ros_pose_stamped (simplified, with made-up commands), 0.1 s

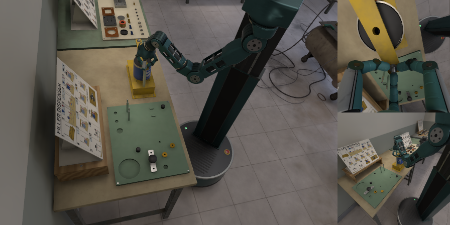R 198 -463 993, -2 -1 -100, 12 99 -1, 17, tips 0 -18 137, 14 8 136, -14 8 136. Base. Camera 1084 73 1974, -56 -22 -80, -51 85 13
pose: {position: {x: 0.1977, y: -0.4634, z: 0.9930}, orientation: {x: -0.059, y: -0.998, z: 0.003, w: 0.011}}
gripper: {position: 0.0173}
thumb: {thumb_x: 0.0000, thumb_y: -0.0184, thumb_z: 0.1366}
index: {index_x: 0.0143, index_y: 0.0083, index_z: 0.1364}
middle: {middle_x: -0.0139, middle_y: 0.0080, middle_z: 0.1359}
base: {forward: 0.0000, left: 0.0000, turn_left: 0.000}

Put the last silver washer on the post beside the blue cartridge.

pose: {position: {x: 0.1977, y: -0.4634, z: 0.9931}, orientation: {x: -0.059, y: -0.998, z: 0.003, w: 0.011}}
gripper: {position: 0.0252}
thumb: {thumb_x: 0.0000, thumb_y: -0.0229, thumb_z: 0.1366}
index: {index_x: 0.0193, index_y: 0.0113, index_z: 0.1364}
middle: {middle_x: -0.0189, middle_y: 0.0110, middle_z: 0.1359}
